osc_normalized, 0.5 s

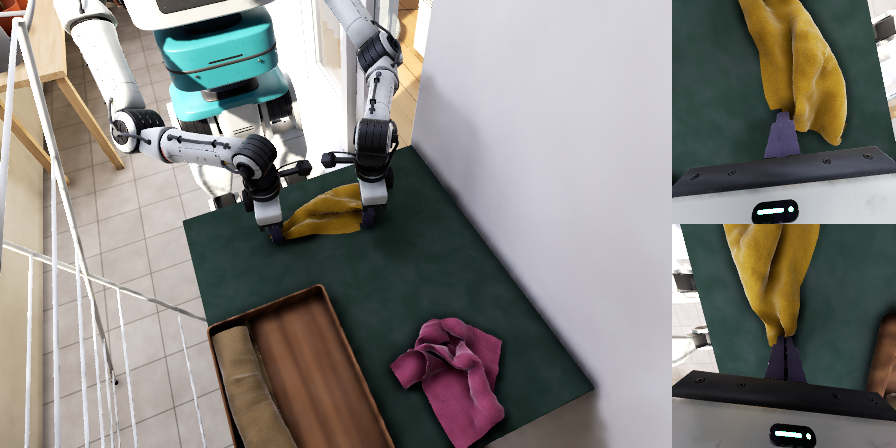R 515 -26 14, -3 1 -100, 98 -18 -3, 2. L 556 182 14, -2 0 -100, -96 29 2, 0. Base. Camera 1050 -73 784, -54 19 -82, 38 93 -3

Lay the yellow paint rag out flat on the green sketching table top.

[0.000, 0.000, 0.000, 0.000, 0.000, 0.000, 0.95, 0.024, -0.009, 0.007, 0.003, -0.129, -0.028, 1.00, 0.000, 0.000, 0.000]
